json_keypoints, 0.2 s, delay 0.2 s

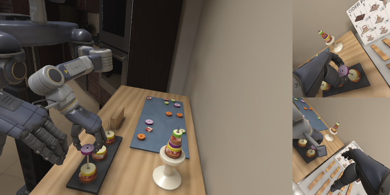R 443 -433 273, -1 1 -100, 88 48 0, 96, tips 15 -12 123, 21 106 124, 4 106 125, -13 107 122, -28 104 102. L 447 -256 145, 0 -1 -100, -95 -32 0, 35, tips 16 -21 125, 23 -70 125, 6 -70 125, -10 -43 56, -22 -42 51. Base. Camera 717 -625 542, -24 88 -42, 94 32 12
{"right": {"points": [443.2, -434.1, 392.9, 391.6, -461.1, 273.0, 493.4, -405.5, 272.8], "thumb": [14.9, -12.0, 123.1], "index": [21.1, 105.6, 124.2], "middle": [4.0, 106.3, 125.3], "ring": [-12.5, 106.7, 121.6], "little": [-28.1, 104.4, 102.2]}, "left": {"points": [446.8, -254.6, 264.7, 421.3, -264.4, 144.7, 472.9, -246.8, 144.7], "thumb": [16.0, -20.8, 124.5], "index": [23.4, -70.3, 125.1], "middle": [6.4, -70.4, 125.3], "ring": [-9.9, -42.8, 55.8], "little": [-22.0, -42.0, 50.7]}, "base": [0.0, 0.0, 0.000]}

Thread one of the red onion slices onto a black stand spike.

{"right": {"points": [443.3, -433.9, 392.9, 391.8, -461.0, 273.0, 493.6, -405.4, 272.7]}, "left": {"points": [446.6, -254.5, 231.8, 428.1, -261.9, 111.8, 465.6, -249.1, 111.8], "thumb": [17.1, -29.7, 123.3], "index": [23.1, -66.5, 124.8], "middle": [6.2, -66.2, 124.3], "ring": [-10.0, -43.2, 55.9], "little": [-21.4, -41.6, 50.9]}, "base": [-0.1, -0.1, 0.000]}
